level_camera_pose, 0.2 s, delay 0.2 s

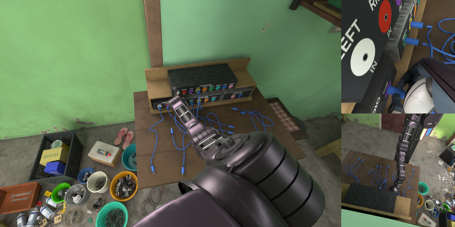R 25 707 562, -49 71 51, 86 50 13, 0, tips 14 30 90, 15 48 92, 6 37 55, -8 36 48, -18 34 44. Base. Head -41 54. Camera 745, 0 81 59, 100 0 0
R506677391451571551586550513000t500500500i500500500m500500500r500500500l500500500 B500500500 E500500

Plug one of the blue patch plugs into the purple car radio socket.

R506676391451571551586550513013t500492501i499509499m500499507r500498508l500499504
